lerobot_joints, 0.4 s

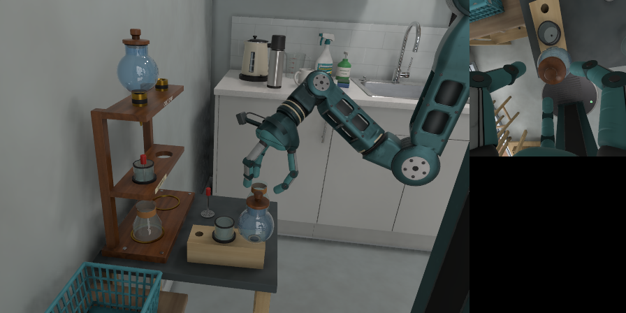R joints 21 -1 127 44 -90 129, 433 -30 226, 26 8 -96, -71 -67 -24, 68, tips 0 -43 153, 37 22 152, -36 21 152. Torso joints 711. Camera 493 678 588, 0 -92 -40, -100 -3 5
{"j1.pos": 21.2, "j2.pos": -0.9, "j3.pos": 127.4, "j4.pos": 43.5, "j5.pos": -90.1, "j6.pos": 128.7, "grip.pos": 46, "thumb_x.pos": 0.0, "thumb_y.pos": -42.7, "thumb_z.pos": 152.6, "index_x.pos": 37.3, "index_y.pos": 21.6, "index_z.pos": 152.4, "middle_x.pos": -35.6, "middle_y.pos": 20.6, "middle_z.pos": 152.4, "t1.pos": 711.3}

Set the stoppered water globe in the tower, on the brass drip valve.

{"j1.pos": 25.1, "j2.pos": -7.3, "j3.pos": 130.4, "j4.pos": 50.9, "j5.pos": -85.3, "j6.pos": 114.2, "grip.pos": 68, "thumb_x.pos": 0.0, "thumb_y.pos": -58.7, "thumb_z.pos": 152.6, "index_x.pos": 51.3, "index_y.pos": 29.6, "index_z.pos": 152.4, "middle_x.pos": -50.6, "middle_y.pos": 29.6, "middle_z.pos": 152.4, "t1.pos": 711.3}
